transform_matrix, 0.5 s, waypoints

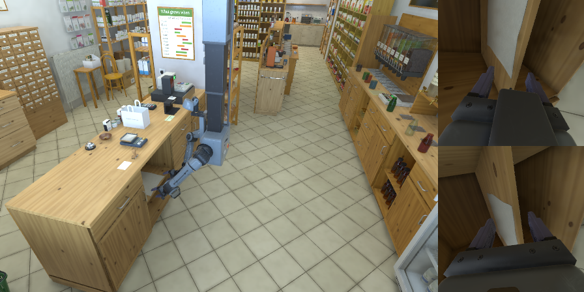R 538 -108 429, 89 1 -46, -46 -1 -89, 70. L 537 142 430, 89 1 -46, -46 -1 -89, 70. Base. Camera -434 1658 2050, 20 -82 -54, -97 -25 2
right matrix: 0.013 -0.455 0.890 0.538 -1.000 -0.007 0.010 -0.108 0.002 -0.890 -0.456 0.429; gripper: 0.070
left matrix: 0.014 -0.459 0.888 0.537 -1.000 -0.011 0.010 0.142 0.005 -0.888 -0.459 0.430; gripper: 0.070
base: 0.000 0.000 0.000

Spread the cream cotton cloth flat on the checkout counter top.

right matrix: 0.015 -0.378 0.926 0.566 -1.000 -0.005 0.014 -0.104 -0.001 -0.926 -0.378 0.387
left matrix: 0.019 -0.375 0.927 0.567 -1.000 -0.015 0.015 0.146 0.008 -0.927 -0.375 0.387
